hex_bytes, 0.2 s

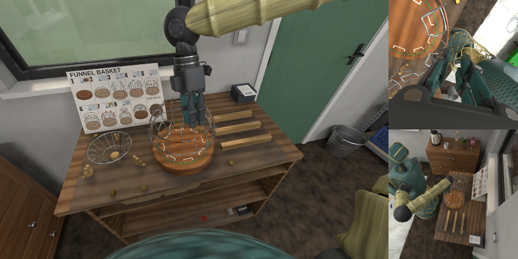R 0 321 377, 12 95 -28, 46 -31 -83, 22. Base. Head -9 44. Camera 1458, 0 70 72, 100 0 0

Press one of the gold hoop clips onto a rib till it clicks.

7067FA7FB8488926B1CDB800800800800800
